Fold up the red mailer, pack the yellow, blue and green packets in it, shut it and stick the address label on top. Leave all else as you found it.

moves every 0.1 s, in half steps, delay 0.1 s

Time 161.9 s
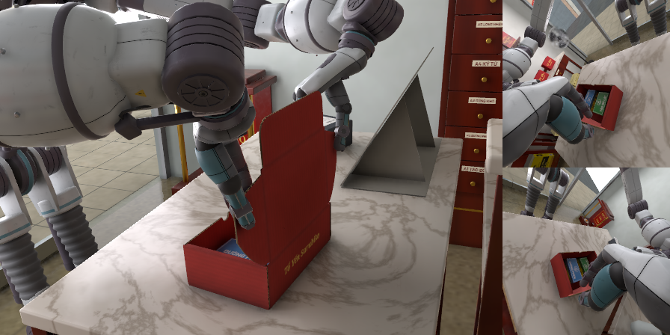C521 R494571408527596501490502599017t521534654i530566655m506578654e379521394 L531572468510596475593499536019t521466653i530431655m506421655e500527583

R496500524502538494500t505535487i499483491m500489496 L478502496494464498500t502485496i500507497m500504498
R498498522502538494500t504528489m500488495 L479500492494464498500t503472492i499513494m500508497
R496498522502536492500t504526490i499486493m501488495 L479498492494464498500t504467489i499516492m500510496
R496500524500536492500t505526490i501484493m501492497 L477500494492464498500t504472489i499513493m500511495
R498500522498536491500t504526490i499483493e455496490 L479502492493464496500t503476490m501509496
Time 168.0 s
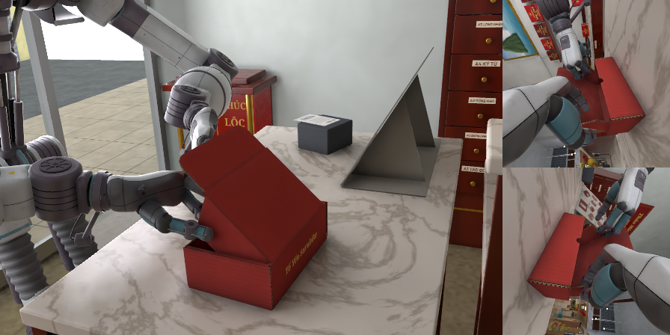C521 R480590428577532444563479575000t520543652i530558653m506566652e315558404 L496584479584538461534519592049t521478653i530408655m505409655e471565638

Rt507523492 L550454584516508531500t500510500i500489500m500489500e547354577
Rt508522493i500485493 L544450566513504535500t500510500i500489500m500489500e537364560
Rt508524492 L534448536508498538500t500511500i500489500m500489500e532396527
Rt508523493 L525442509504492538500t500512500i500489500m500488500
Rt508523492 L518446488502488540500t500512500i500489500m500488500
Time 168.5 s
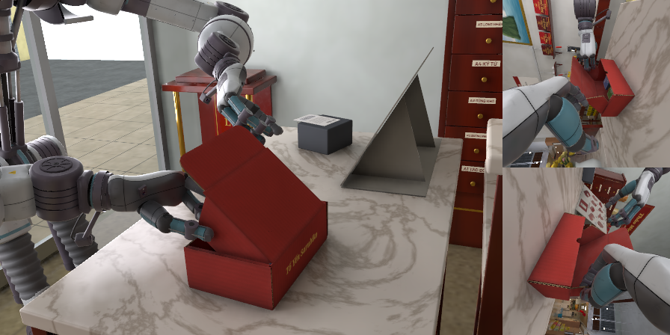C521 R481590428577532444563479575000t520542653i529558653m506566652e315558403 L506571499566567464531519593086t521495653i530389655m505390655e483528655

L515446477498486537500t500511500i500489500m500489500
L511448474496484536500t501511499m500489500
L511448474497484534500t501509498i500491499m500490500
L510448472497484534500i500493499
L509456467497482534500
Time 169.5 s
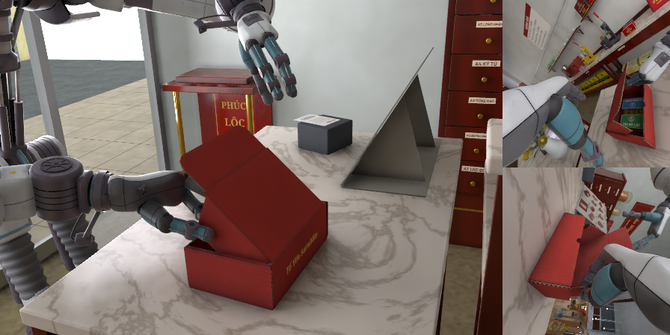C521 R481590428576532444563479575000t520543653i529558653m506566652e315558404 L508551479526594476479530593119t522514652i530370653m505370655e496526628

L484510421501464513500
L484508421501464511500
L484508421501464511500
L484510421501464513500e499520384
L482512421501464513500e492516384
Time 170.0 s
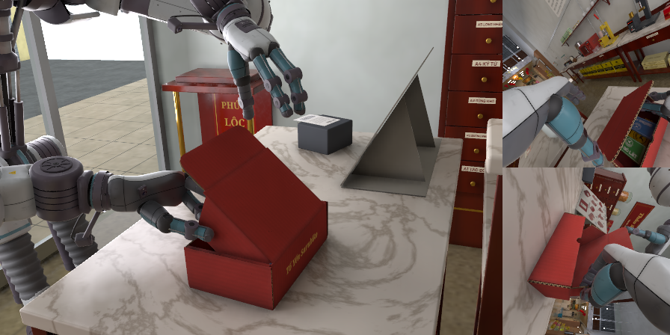C521 R481590428576532444563479575000t520543653i529558653m506566652e315558403 L504553460520597483449525582119t522514652i530370653m505370655e498534603

L480514422501466511500e486516386
L474520429500470508500e480518397
L464530449501480504500
L463532469500492500500
Rt509523492m501496498 L477518487
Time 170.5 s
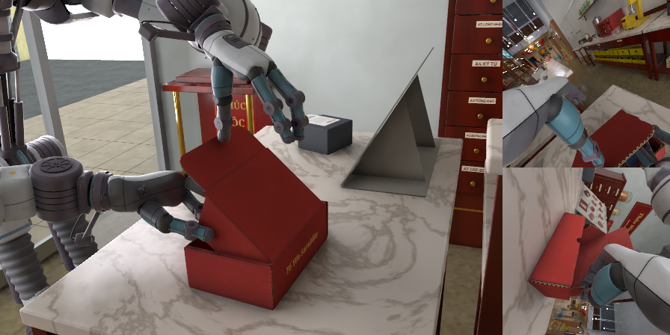C521 R480590427576532444563479575000t520543653i529558653m506566652e315558403 L498558442513599489425517564119t522514652i530370653m505370655e495538575

Rt509522493 L492506498
Rm500497499
Rt508522492
Rt506515495i500490495m500498499
Rt501504499i500498499m501499500
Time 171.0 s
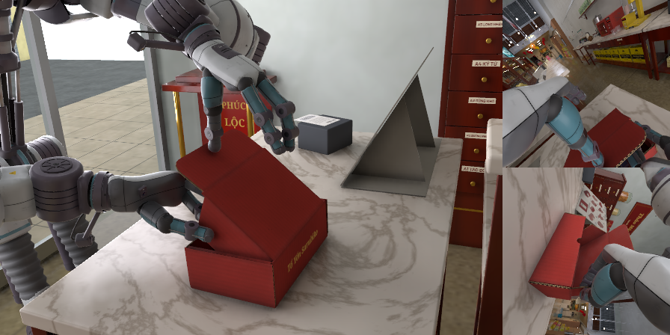C521 R481590428577532444563479575000t520542653i529558653m506566652e315558404 L495560440513598489425517564119t521514652i530370653m505370655e494540573

Rt500499500i500501500m501500500
Rm500501500
Ri500501500m500502500 Lt501500500
Rt501500500i500501500
Rt501497500i500504500m500504500
Rt501494499i500516502m500509501
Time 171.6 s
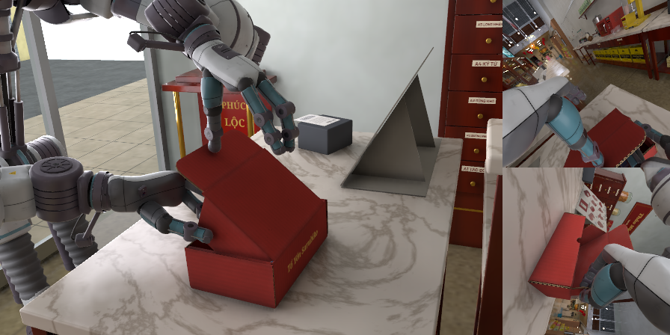C521 R481590428577532444563479575004t520539654i529560653m507568652e315558404 L495560440513598489425517564119t521514652i530370653m505370655e494540573

Rt501493499i500517501m499511502 Lt501500500
Rt501497500i501514501
Rt500501500
Rt500503500m500501501
Rt500503500i500501500
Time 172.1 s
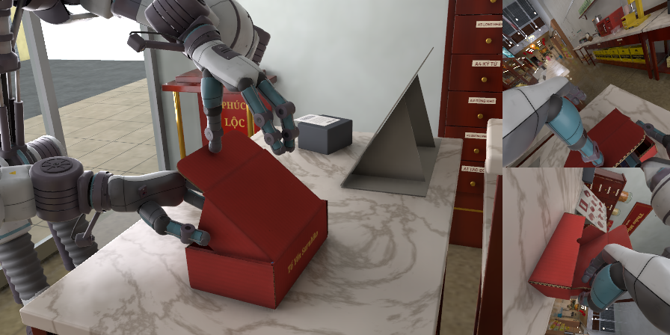C521 R481590428577532444563479575022t521536653i530578654m506579654e315558404 L495560440513598488425518564119t521513652i530370653m505370655e494540573

hold
Lt501501499
hold
Lt501502499
Rt500499500i500501500m500501500 Lt501502499
R485494510t500496500i500505500m500505500 Lt501501499
R463484527t500492500i500508500m500508500 Lt501498500
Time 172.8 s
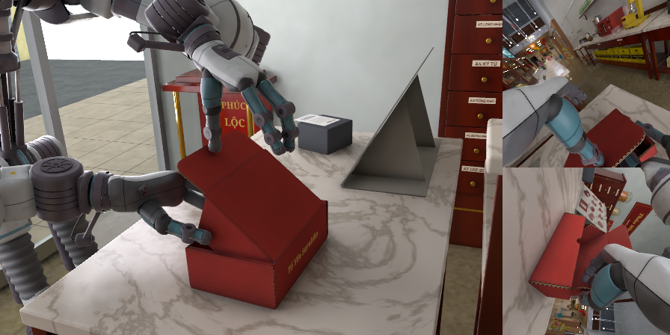C521 R479589429577532444563479575024t521536653i530580654m506580654e314558404 L495560440513598488425518564119t521513651i530370653m505370655e494540573

R447476521500500506500t500490500i500510500m500510500 Lt502496501
R441470494500500515500t500489500i500511500m500511500 Lt502495502
R445470458499500525500t500489500i500511500m500511500
R454478433500498531500t500488500i500511500m500511500e478378451
R463480423500498531500t500489500i500510500m500510500e481392464 Lt500499500
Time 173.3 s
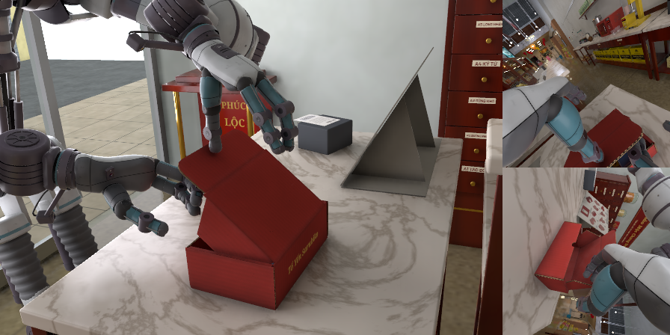C521 R465583423571543444565490575056t521520653i530597654m506597654e306535394 L495560440514598488425518564118t523508653i530370653m505370655e494540573

R470482429502500532500e491410473 Lt500499500
R475480433502500530500e495424480
R491486442505500528500e508452486
R516492450507500529500e533484486 Lt499501500
R533498461510500530500e556502486
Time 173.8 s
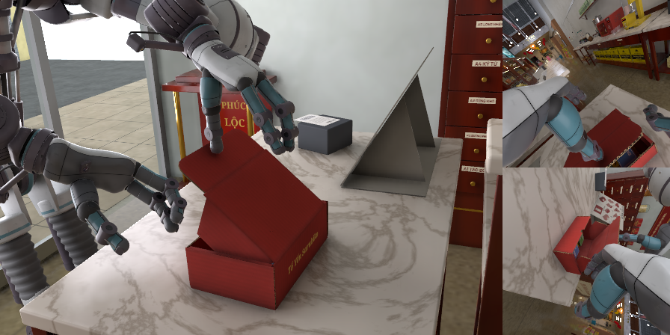C521 R460579408559559445565505576070t521513653i530603654m506603654e304519389 L495560440514598488425518564116t523507653i530370653m505370655e494540573

R551502464514500533500
R568502465513502535500 Lt499501499
R573506468515502537500
R573506468515502535500
R572502466515502535500
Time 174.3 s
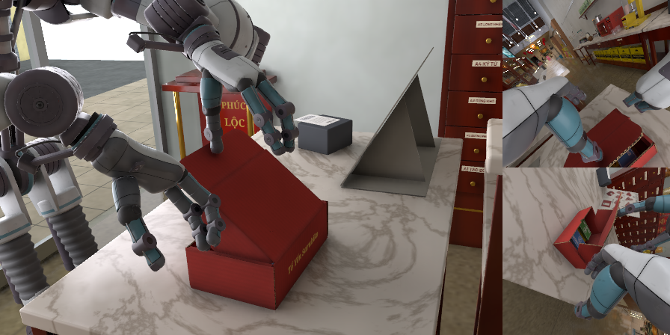C521 R476581399537580453561517577070t521513653i530603654m506603654e327523386 L495560440513598489425518564117t522507652i530370653m505370655e494540573

R572506466515502535500
R574506466515502535500
R575510469513502535500e645494523 L499502502
R578512482515500535500 L494518509501500502500
R581516501518500532500 L486536515503498505500
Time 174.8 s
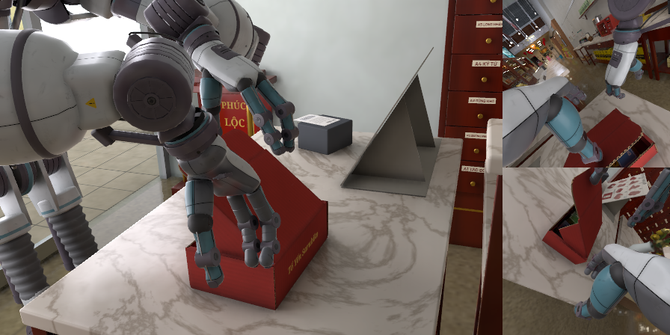C521 R495583391508593465554525580070t521513653i530603654m506603654e363525390 L494561440513598489425518564117t522507652i530370653m505370655e494540573

R575524537520500526500 L480546519503498505500
R570526563520500518500 L483544518503500503500t500501500
R564526576521500514500 L483542518505500504500e496516514
R559528580522500512500 L481546518505500504500e496516514
R559530580522500510500 L482548514505500505500e492518512
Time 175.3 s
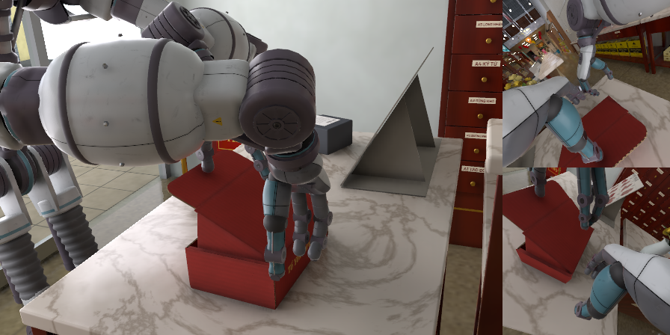C521 R513590406488598486548518586070t521513653i530603654m506603654e398526405 L489573445509599493424512564117t523507652i530370653m505370655e492546576

R561530581522500510500 L484550512505500505500e491520510
R553530579522502510500 L487550509505500505500
R537536577523506513500 L489554509505500505500
R512538563521512514500 L488550507505500505500
R490538551517516515500 L488550505505500505500
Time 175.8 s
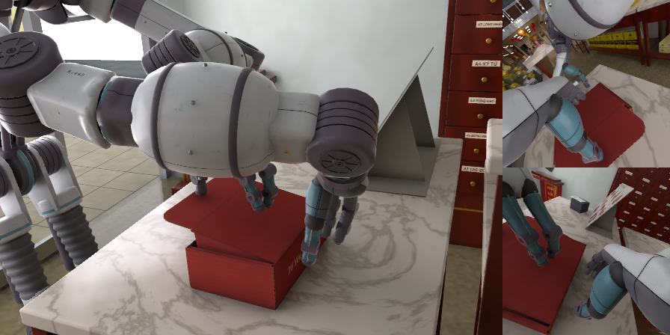C521 R525599431476596511550503586070t521513653i530603654m506603654e422531428 L485588448503600498423504564117t522508652i530370653m505370655e489553579

R484526527510512509500 L491532502503500505500
R492510508
R500498500500502500500 L500500500
hold
Lt500501500
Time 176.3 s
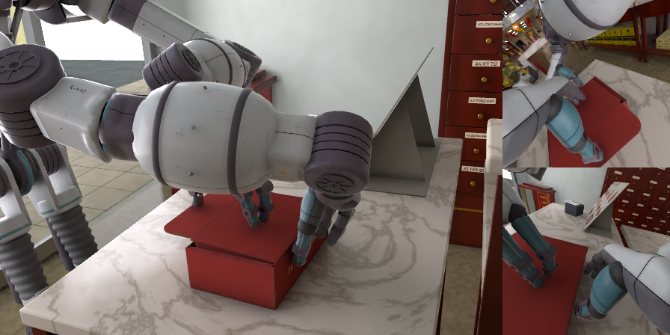C521 R522602434472595516555502583070t521513653i530603654m506603654e420534428 L484592448501600499423501564118t522508652i530370653m505370655e488554579

hold
hold
R499500498
L500500500t500499500
hold
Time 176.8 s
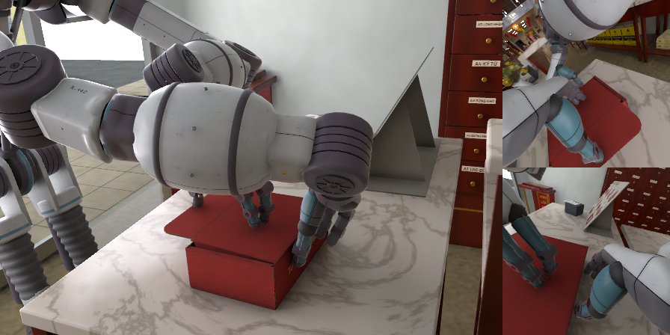C521 R522603434472595516555502583070t521513653i530603654m506603654e420534428 L484592448501600499423501564118t522509652i530370653m505370655e488555579

hold
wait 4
R497500503 L499506502496500493500
R496500505500498500500 L498514501489500487500e497508518
R496500505 L495520503488498484500
L497518503486498484500
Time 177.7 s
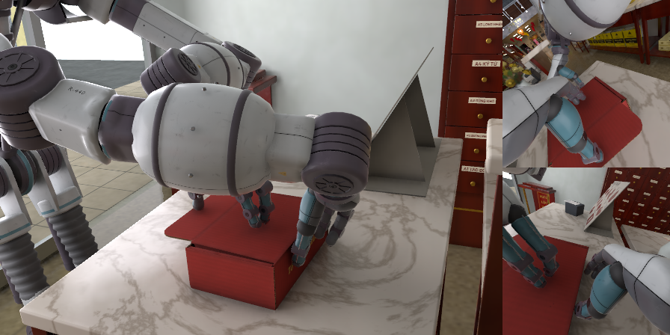C521 R522603435472595516555502584070t521513653i530603654m506603654e419535427 L484593448506600496423507564119t522509652i530370653m505370655e487555581

L501522504482500481500t500499500
L503526503480500476500
L508526500480500476500
R502500499 L507526498482500476500
L496526505480500476500e482528528
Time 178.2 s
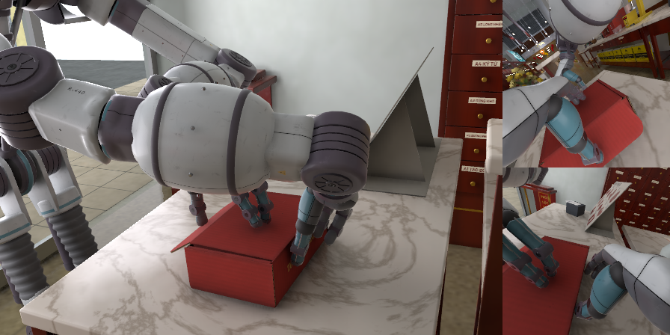C521 R521603435472595516554502584070t521512653i530603654m506603654e419535428 L485598448525595480427532560119t522510651i530370653m505370655e483563588

L487528511480500476500
L491526510483500479500t500501501
L499520504488500484500t499500501i500503501m501503500
L506518500491500487500t499498501i500504501
L509518498492500490500t499495501i500505501m500504500
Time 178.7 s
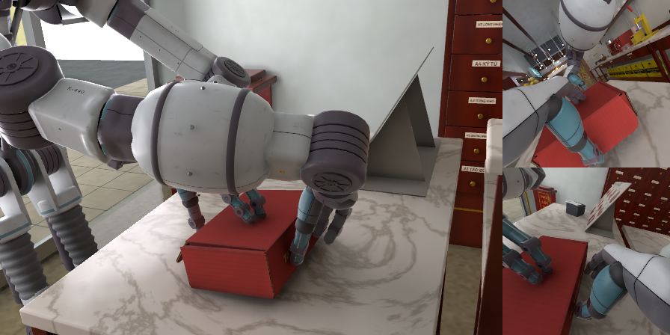C521 R521602435472595516554502584070t521512653i530603654m506603654e419535427 L483600450539586468433550555119t522513651i530371654m506369654e479568593

L514514495495500495500t499493502i500505502m500504501
L519508493500500500500t500489504i500505502
L520500489502500501500m500504501
L517496490502500501500t500491503i500508501m500510500
Rt502500500 L512498495t499492502i500506500m500508500
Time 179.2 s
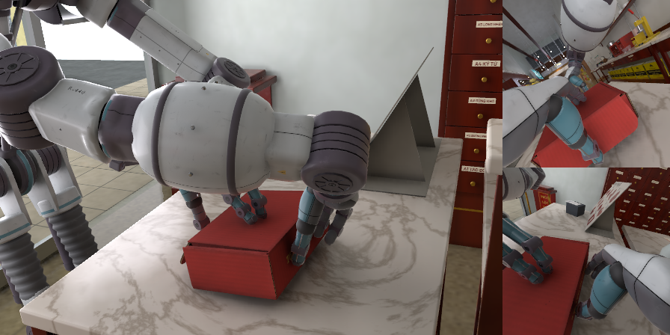C521 R522602435472595516554502584070t519513653i529603654m506603654e420535428 L484600449540586468433551554116t522511653i530376655m506373655e479568593

Rt503500500 Lt499493502i500503500m500505500
Rt504500500i501500500 L504502499t499498501i500493499m500493500
Li500491499m500491500
Rt505500501i502500501 Lt499499500
R501512498 L507504496503500503500t499498500i500497499e507490496
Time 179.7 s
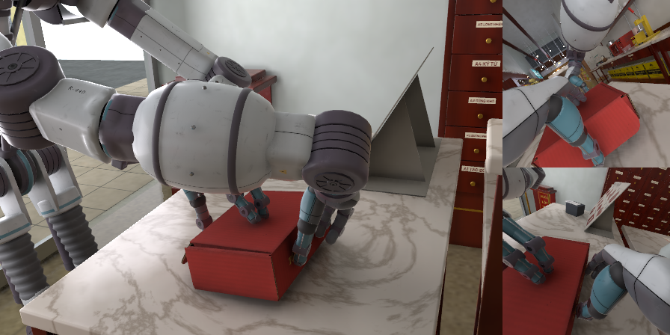C521 R522602435472595516554502584070t519513653i529603654m506603654e420535427 L485599448539586468433551554119t523514652i530374655m506373655e480567592

R503520497t505500501 L508504494507502506500t498498500i500498499e511486491
R505522497i501499500 L508504494508502508500m500499500e509486490
R505522497500502500500 L505504495506502508500t498497501e506492491
R503512497 L495506503500500500500
Rt503500500 L485512510492500490500t499497501
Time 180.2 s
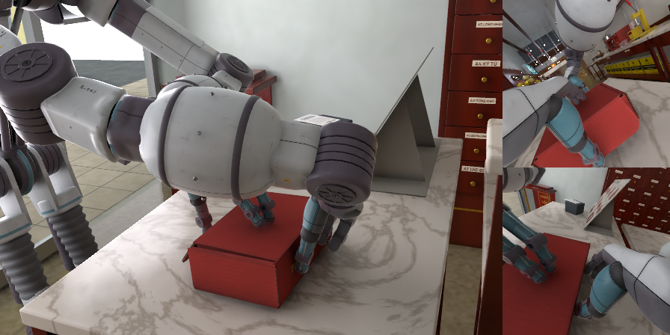C521 R523606434473595516555502584070t522513654i531603655m506603654e423534431 L486600447533590472431544557119t522515651i530371653m506370655e482564590

R500500500i499500500 L484514512488500484500t499497501
L489514509486500484500
L495512505487500486500
L500506500491500489500e494506509
Rt502500499 L502496499
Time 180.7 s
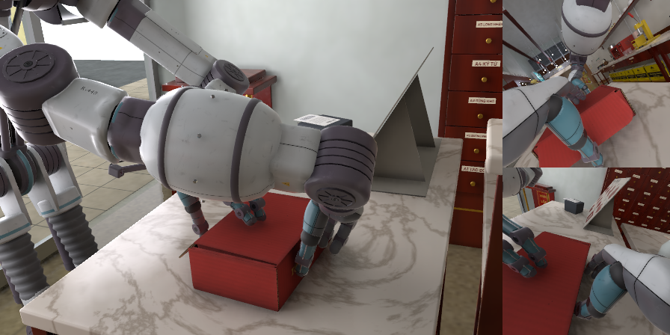C521 R523607434473595516555502584070t522512654i530603655m506603654e423534431 L483602449543582464436557552119t521514652i530371653m506370655e478570595

L504488499t500497500
L507484498
L510482494502500501500t501496501
L512484493503500503500t501495501
Ri501501499 L513486491503500503500t500494501
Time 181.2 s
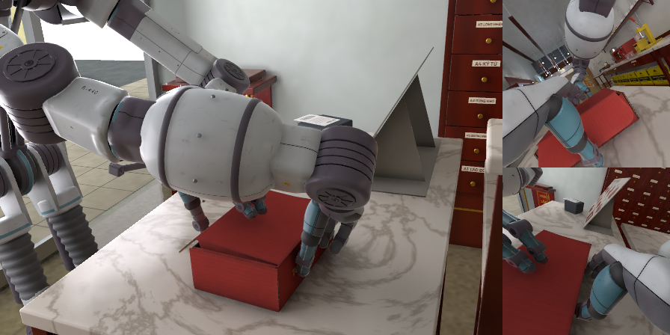C521 R524607434473595516555502584070t521512653i529603655m506603654e423534432 L484599449544582463437558552119t521515651i530371653m506370655e479569594

Rt504501501 L510490494t500492501
hold
hold
Lt499498501
L505500497501500502500t499505500i500499500m500502500
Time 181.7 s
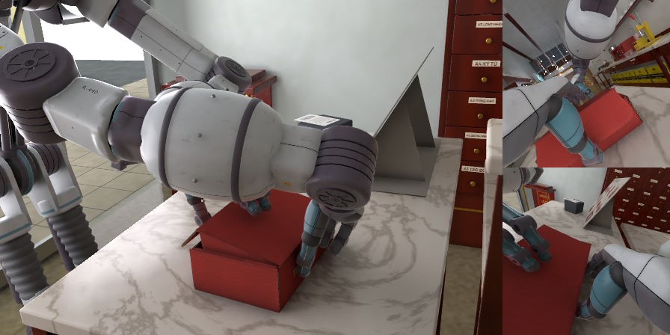C521 R524607434473595516555502584070t520513653i530604654m506603654e423534432 L486597448543583465436556553119t522511651i530371653m506370655e480567593

Rt505501500i500500501 L512500493508502510500t499506499i500502501m500505499
L518496488514502516500i500506502m500508500e521470483
L515488490511502511500i500510501m500510500e521472483
L512482493505502505500i500510500m500505500
Rt504500500i501499500 L507484498503500505500i500503500m500505500
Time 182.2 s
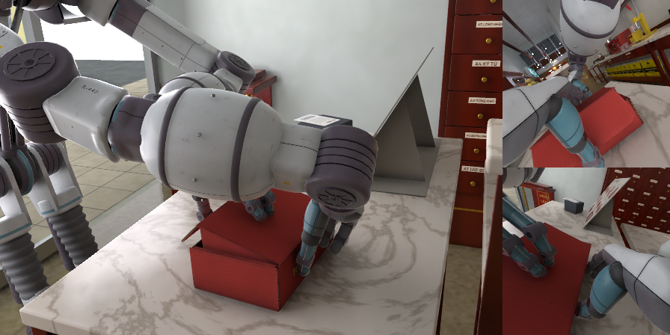C521 R524607434473595516555502584070t521513653i530604655m506603654e423534432 L488596447536589470432546557119t522520649i530376655m506378655e483563591

Rt504500501 L509478496503500503500i500503500m500503500
L507480496t499490503i500504501m500502500
L507480498t499477505i499513501m500505500
Rt504500500 L507482498t500464506i499520501m500509500
L507484498498500499500t500464505i499520501m500510500
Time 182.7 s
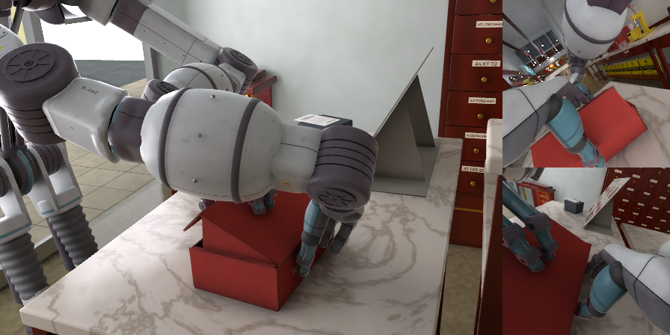C521 R524607434473595516555502583070t522513654i530604655m506603654e423534432 L489591446533590472432543559110t522515651i530386656m506383655e485560590

Ri500499500 L507488496501500502500t501469504i500525498m500514499
L507494496505500505500t501482502i500521499e509484490
L510502492508500508500t501492501i500517499m500508499
Rt499500500 L512510493509500511500t500500499i500509500m500501500
Rt497500500 L514512494509500511500t499504499i500504500m500497501
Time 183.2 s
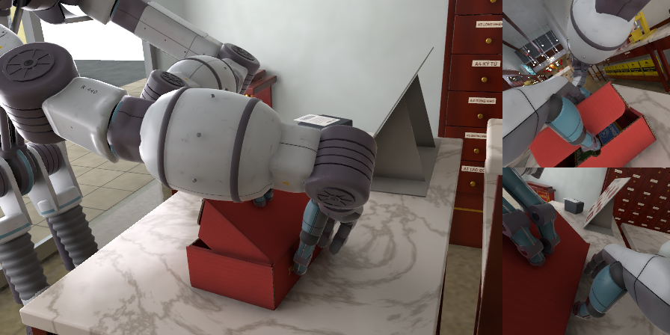C521 R523607434473595516555502583069t525513654i530603655m506603654e423534432 L491587445532591472431542559076t522492656i530395655m506397654e486557588

Rt496500500 L515514492510500509500t499505499i500500501m500495501
L512510493t498505499i500499500m500496500
Ri500501500 Lt499503500i500499500m500497500
Lt499502500i500499500m500498500
Lt499501500i500498500m500498500
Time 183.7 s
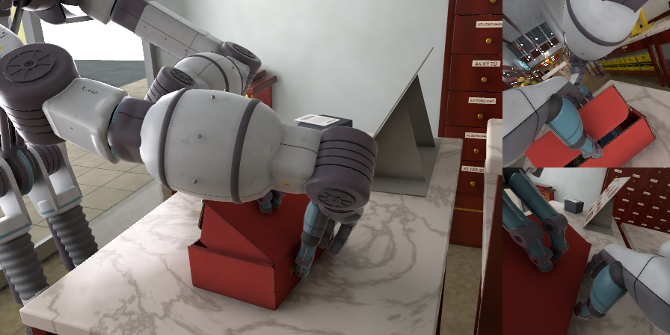C521 R523607434472595516555502583070t521513654i530603655m506603654e423534432 L493589444528593476429536560091t522504654i530394655m506392654e487556586

Lt499500500
Lt499500500
hold
Lt500497501i500501500
L502502501t500490502i500505500m500502500
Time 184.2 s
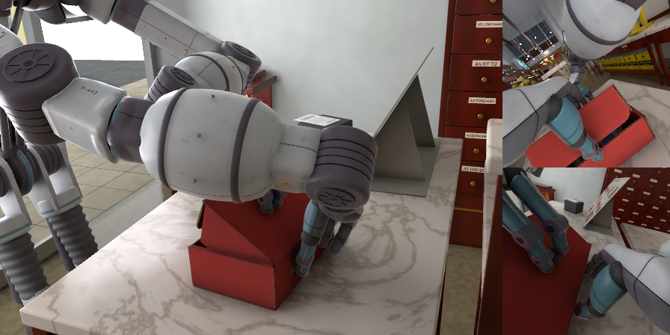C521 R523607434473595516555502583070t521513654i530603655m506603654e423534432 L493589444527594477429535561096t521508653i530392655m506390654e487556586

Ri500500499 L507504504501504502500t500478503i500512500m500506500
L513506506501506502500t501466502i500520499m500510499
L514506502501504502500t500467501i500522498m500509499
L511512499507502506500t500474499i499525498m500510499
Ri500500501 L510516494515500514500t499487497i499516498m500507499
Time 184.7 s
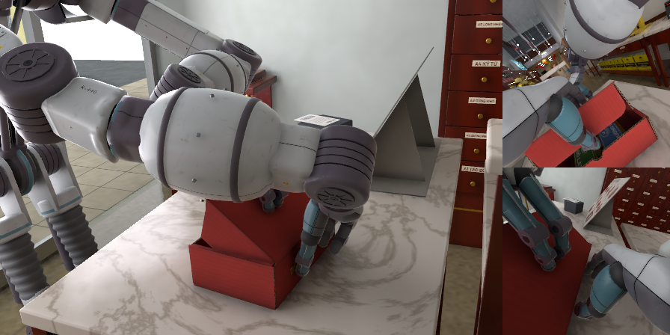C521 R523607434473595516555502583070t521513654i530604654m506603654e423534432 L495589444526594476430535563066t522485656i530400655m506399654e488555588

L508512492518500519500t499499498i499507499e512476472
L505516495518500517500t499507499i500502500m500500501
L505522497517500515500t500508499i500498500m500497501
L505522495515500514500t499508499i501496501m500496501
Ri501499500 L505520495515500514500
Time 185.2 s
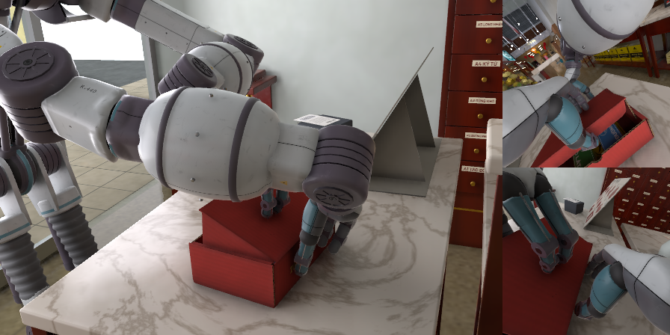C521 R523607434473595516555502583070t521513654i529604655m506603654e423534432 L496590444516598485427521565064t522489654i529406653m506404654e490551584

L503518497513500512500t499501500i501497501m500498500
L500516500512500509500t499499500m500498501
L495516503510502509500i500499501
L493514504510502509500t499497501
L490514506t499497500i500499500
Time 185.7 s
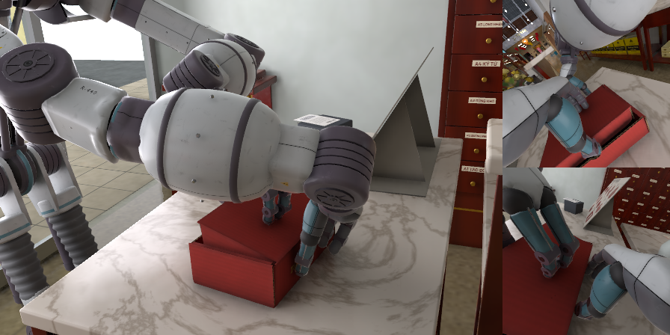C521 R523607434473595516555502583070t521513654i530603655m506603654e423535432 L495592444509599491426512566079t522500653i529401654m506400654e490550581

L488512505507500506500
Lm500501500
hold
hold
Rt500502500i500498500m500498500 L484494514503502503500t500498500
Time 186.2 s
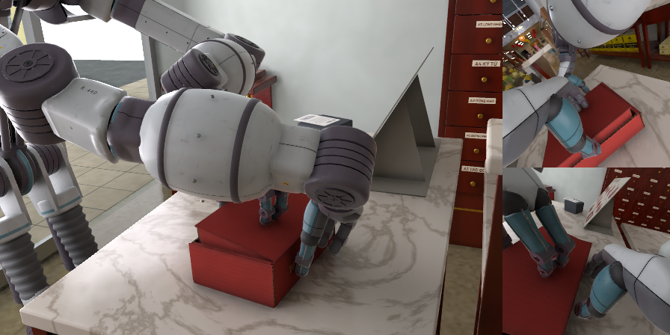C521 R523607434473595516555502583070t521513654i530603655m506603654e423535432 L494592445507600494426510566082t522499653i529398654m506397654e490550581

Rt500505500i500494500m500494500 L471476529500502500500e508490523
Rt500508500i500491500m500491500 L470462540497502497500i501490500m500491500e511486534
Rt500511500i500489500m500489500 L472456542495504495500t499496500i500490500m500491500
Rt500510500i500489500m500489500 L464474540500504500500t499498500i500490500m500491500
R499498498t500510500i500489500m500489500 L458494532
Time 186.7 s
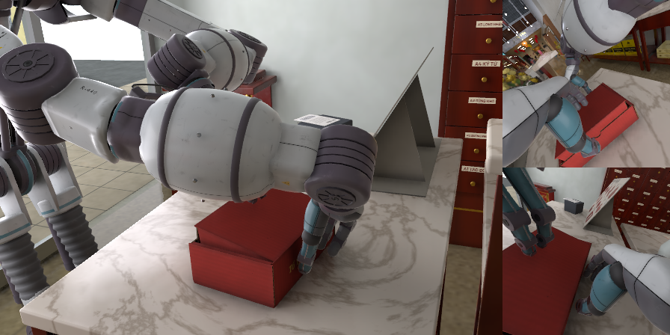C521 R523606434473595516555502583050t521522654i530592655m506593654e423534431 L487584454510599491428514568085t521496653i530391654m506390654e492548588

R500476477494500490500t500510500i500489500m500489500e473492463 L466522520505500504500
R499452458488500482500t500511500i500489500m500489500e444488433 L481546509
R485442442489500480500t500511500i500494500m500495500 L489548503
R470452436490500483500t500505500i500494500m500495500 L491544504e492516508
R457460430494500486500t500505500m500496500 L493534504e494510507
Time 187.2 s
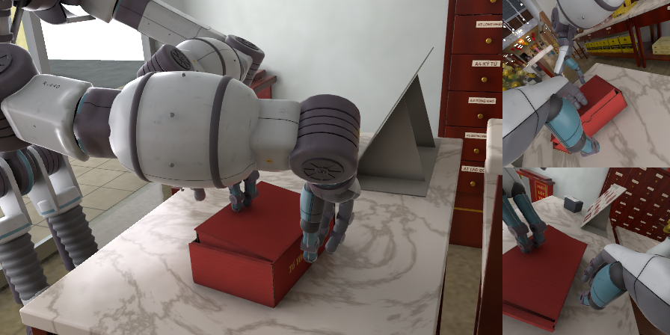C521 R522597424484598509555502583020t521537654i530578655m506578655e414532420 L480592458508599493428511568088t521495653i530388654m506387654e490552591

R447468428496500491500t500504499i500496499m500498500 L495528503
R441476426498500493500t501511497i500493498m500496499 L498520501m500502500
R441474428498500493500t500501500i499500500m500499500 L500504500
R436470433500500492500i500502500e426492453 L500476500
R427470443503498488500e413496453 L500448500m500502500
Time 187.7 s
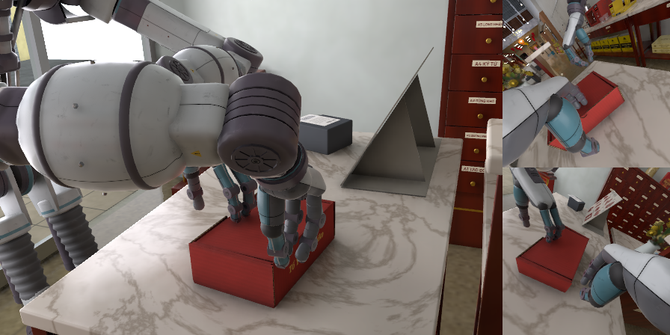C521 R508588404493600504555500583008t522544653i530572654m506574654e395531405 L479596459508599493428511568087t521495653i530388654m506388654e489554592

R416468458509498484500e398506457 L500432500
R409468475515498481500e386514463 L498436499m500500501
R403472490522496479500e382520470 L498464499m500499500
R409476498524496480500
R446482500516498488500
